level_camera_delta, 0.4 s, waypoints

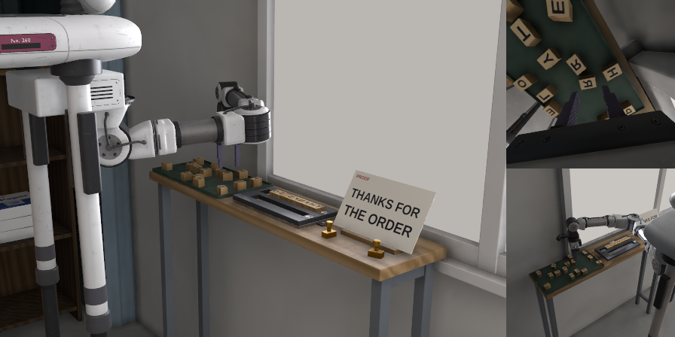R -76 502 2001, 0 100 0, 97 0 23, 42. Base. Camera 564, 0 25 97, 100 0 0

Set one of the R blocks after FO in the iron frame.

R494500510501500500500 B499500500
